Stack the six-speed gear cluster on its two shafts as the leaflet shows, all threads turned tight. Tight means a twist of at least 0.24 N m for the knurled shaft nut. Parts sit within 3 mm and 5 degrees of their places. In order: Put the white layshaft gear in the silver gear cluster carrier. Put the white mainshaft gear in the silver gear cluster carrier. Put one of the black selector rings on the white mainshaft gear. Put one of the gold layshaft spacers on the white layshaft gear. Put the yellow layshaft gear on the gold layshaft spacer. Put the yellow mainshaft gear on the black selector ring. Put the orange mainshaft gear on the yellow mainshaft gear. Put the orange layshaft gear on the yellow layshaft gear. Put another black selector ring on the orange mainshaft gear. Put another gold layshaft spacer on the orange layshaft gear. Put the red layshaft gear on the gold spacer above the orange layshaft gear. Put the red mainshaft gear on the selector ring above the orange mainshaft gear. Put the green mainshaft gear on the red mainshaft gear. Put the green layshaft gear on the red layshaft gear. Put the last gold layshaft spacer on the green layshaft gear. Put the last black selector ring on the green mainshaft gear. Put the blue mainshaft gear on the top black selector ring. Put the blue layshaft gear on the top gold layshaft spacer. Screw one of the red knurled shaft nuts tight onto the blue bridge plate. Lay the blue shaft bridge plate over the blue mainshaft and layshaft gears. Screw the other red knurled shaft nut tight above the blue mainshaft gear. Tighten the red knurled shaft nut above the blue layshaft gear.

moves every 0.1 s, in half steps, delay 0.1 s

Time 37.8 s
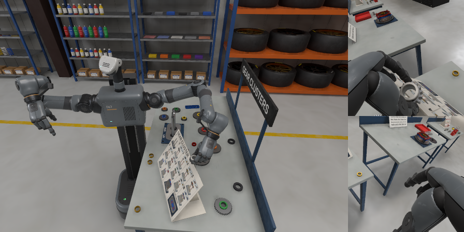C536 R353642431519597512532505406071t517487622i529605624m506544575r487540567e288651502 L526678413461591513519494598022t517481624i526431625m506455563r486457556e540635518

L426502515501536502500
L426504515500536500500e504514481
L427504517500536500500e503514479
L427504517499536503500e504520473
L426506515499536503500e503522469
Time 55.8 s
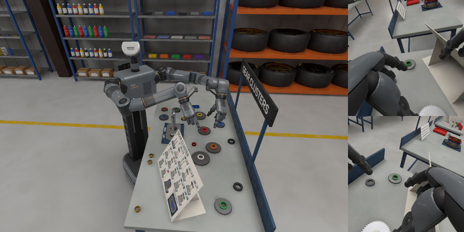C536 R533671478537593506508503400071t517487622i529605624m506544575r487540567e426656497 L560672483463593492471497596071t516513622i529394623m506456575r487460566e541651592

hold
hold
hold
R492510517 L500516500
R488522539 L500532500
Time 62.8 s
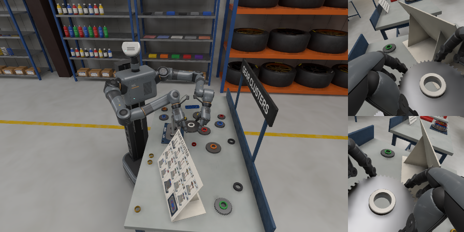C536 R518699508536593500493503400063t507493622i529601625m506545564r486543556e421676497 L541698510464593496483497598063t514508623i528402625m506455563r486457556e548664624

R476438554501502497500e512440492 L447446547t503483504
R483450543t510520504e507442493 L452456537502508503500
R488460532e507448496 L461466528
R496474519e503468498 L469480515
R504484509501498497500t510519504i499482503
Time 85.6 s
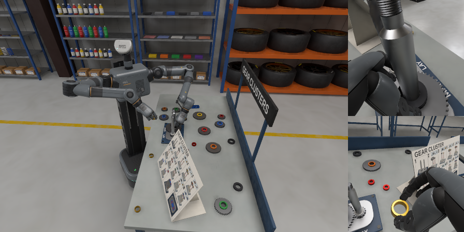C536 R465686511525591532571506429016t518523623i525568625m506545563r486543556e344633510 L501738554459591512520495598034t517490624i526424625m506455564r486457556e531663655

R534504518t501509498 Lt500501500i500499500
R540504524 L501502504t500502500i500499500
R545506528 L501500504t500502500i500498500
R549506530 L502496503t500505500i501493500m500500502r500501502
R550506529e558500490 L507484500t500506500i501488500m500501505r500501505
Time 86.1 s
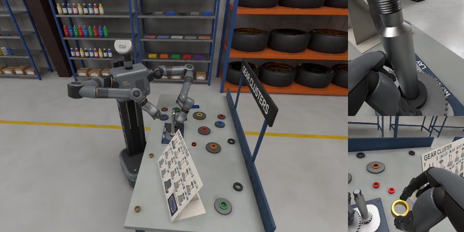C536 R474688517525591533571506429016t517523623i525568625m506545563r486543556e354634507 L502739555459590513520495598038t517492624i526421625m506455564r486457556e531662655

R549506530e556496494 L516472494t500503500i501491500m500500506r500501506
R542508527e550504496 L526462492i501496500m500500506r500501505
R537506523 L533458492m500500506r500501505
R532504519 L535464503500502500500i500501500r500501504
R526502514 L536478522500506500500m500500503r500501503
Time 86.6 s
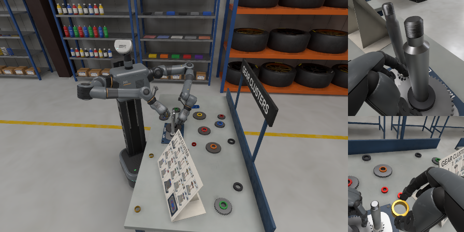C536 R487690524525591533571506429016t517524623i525568625m506545563r486543556e368635505 L507731554459591512519495598047t517497624i527410625m506456572r487459563e531658656

R514502510 L538490547500514500500e492468517
R503500505 L537500567500524500500m500500501r500500501e491464518
L536508579500530500500
L534514588500534500500
L534520590500534500500
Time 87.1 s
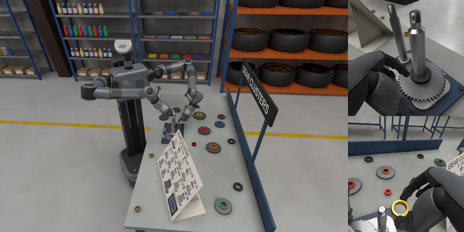C536 R490690527525591533571506429016t517524623i525568625m506545563r486543556e372636505 L517729568462591518535496593047t517497624i527411625m506456575r487460566e529650660

L535524589500534500500
L531528583503532501500
L527528573503528501500
L522524558500520500500
L516520542500510500500
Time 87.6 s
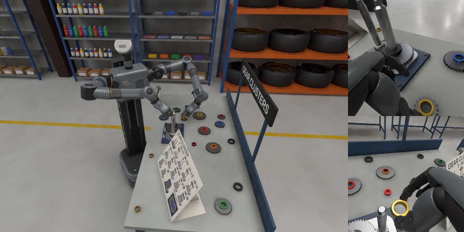C536 R490690526525591533571506429016t517524623i525568625m506545563r486543556e372636505 L527735591469591529561496579047t517497624i527411625m506456575r487460567e527647663

L508512523502504499500
hold
hold
hold
hold
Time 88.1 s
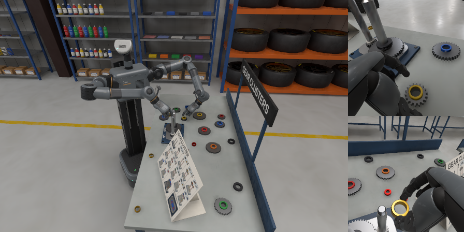C536 R490690526525591533571506429016t517524623i525568625m506545563r486543556e372636505 L529738597471591530565495576047t517497624i527411625m506456575r487460567e527646663

R511500512 L491510497
R521500524 L482524495
R527504530 L479536494
R528510527 L482540495
R517520518 L488538496
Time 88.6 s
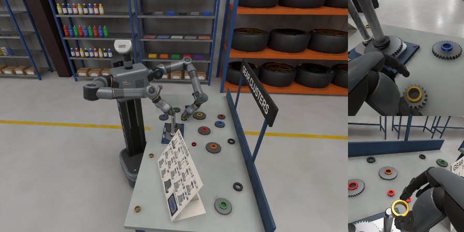C536 R494691531525591533571506429016t517524623i525568625m506545563r486543556e377636505 L526743596471591531565495576047t517497624i527411625m506456575r487460567e527650663

R507528510e514510500 L493536497
R502532503 L496528498
R500532500 L499518498
R497530499 L500510500
R498526501
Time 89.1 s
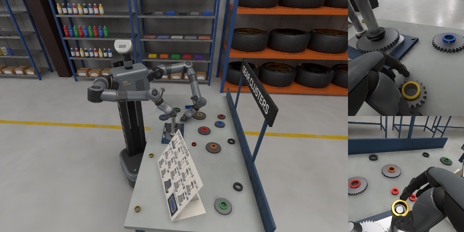C536 R497698533525591533570506429016t517524623i525568625m506545563r486543556e381640505 L524751595471591531565495576047t518497624i527411625m506456575r487460567e528657663

R501524502 Lt499499500
R502526499 Lt498499500
R502530499
R500534500
R500542500e507520500
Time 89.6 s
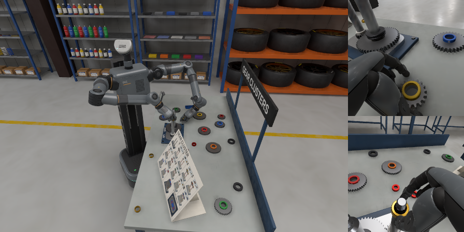C536 R497706533525591533570506429016t517524623i525568625m506545563r486543556e382645504 L524751595471591531565495576047t518497624i527411625m506456575r487460567e528657663

R500554500
R500566500 Lt498499500
R500572500 Lt497499500
R500572500
R500568500t503510498i499488496e507540503
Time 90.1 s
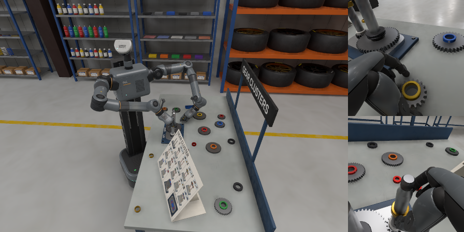C536 R497721533525591533570506429016t517524623i525568625m506545563r486543556e384655504 L524751595471591531565495576047t518497624i527411625m506456575r487460567e528657663

R500560500t503508499i499490497e508534504
R500548500t502509499i499489497
R500536500t502509499i499491498 Lt497498499
R500524500t501511498i499489497
R500510500t502513497i499486496
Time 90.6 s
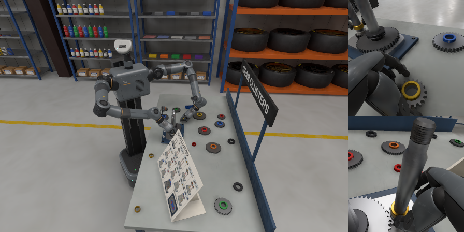C536 R497736533525591533570506429016t518523624i525567625m506545563r486543556e385665505 L524751595471591531565495576047t517497624i527411625m506456575r487460567e528657663

Rt501509498i499490497
hold
hold
Rt501504500i500495499 L500500500t500493501i500505500
R500498500t500501500i500500501
Rt500499500i500501500 L498500501i500505500
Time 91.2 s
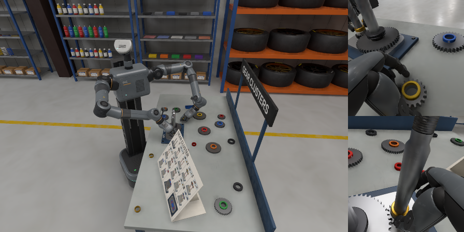C536 R497738533525591533570506429017t517523624i525568625m506545563r486543556e385666505 L524751595471591531565495576044t516495623i527413625m506456575r487460567e528657663

R500498500t500499500i500501500 L498500501t500496500i499505500
Rt500498500i500502500 Li500505500
Rt500497500i500502500 Li500505500
Rt500493500i501508500m500499504r500499504 Lt500497500i500505500
Rm500500506r500499505 Lt500496500i500505500
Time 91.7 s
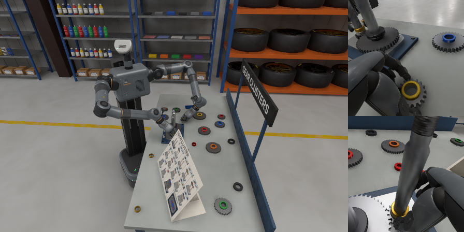C536 R497737533525591533570506429021t517520624i526571625m506545564r486543556e385666505 L524751596471591531565495576037t517491623i526421625m506456575r487460567e528656663

Rm500500506r500500506 Lt500496500i500505500
Rm500500506r500499506 Lt500496500i500500499
Rm500500505 Lt499496500i500499500
R499498498m500500504r500498504 Lt499495500
R497490495r500499502
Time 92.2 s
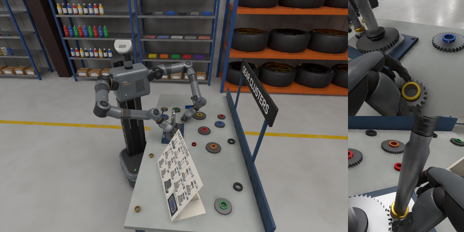C536 R497737533525591533570506429030t517515624i526578625m506544573r487541565e385666505 L524751596471591531565495576032t517489624i526423625m506456575r487460567e528656663

R493480490 Lt500496500i500504500
R490474485 Lt500489499i499511498m500500498r500500498
R486472483 Lt501482497i499517496m500500497r500500497
R484470479 Lt501480497i499518496
R480468477m500500501 Lt501478497i498519496m500500497r500500497
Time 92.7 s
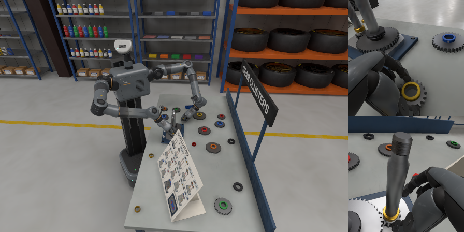C536 R494731530526591533570506429030t517515624i526578625m506544574r487540566e382662504 L524751596471591531565495576029t517486623i526426625m506456573r487460564e528656663

R471470474e467464493 Lm500500497r500500497
R460472472 Lm500500497
R451476473 Lm500500497r500500497
R446478473
R443478473 Lm500500497r500499497
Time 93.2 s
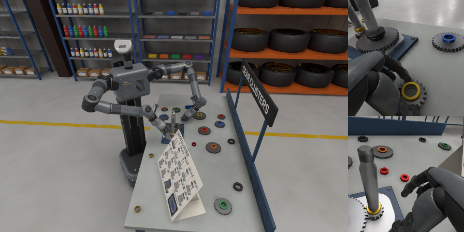C536 R483723523526591533570505429030t517515624i526578625m506544575r487540566e371654502 L524751596471591531565495576028t516486624i526426625m506456568r487460560e528656663

R442478474e440466507 L500500500
R443482476 L500486500m500500497r500499498
R447484478 L499468496
R451486480 L497448485
R456488484 L494434470500498500500t505480497i498520495m500499499r500499499
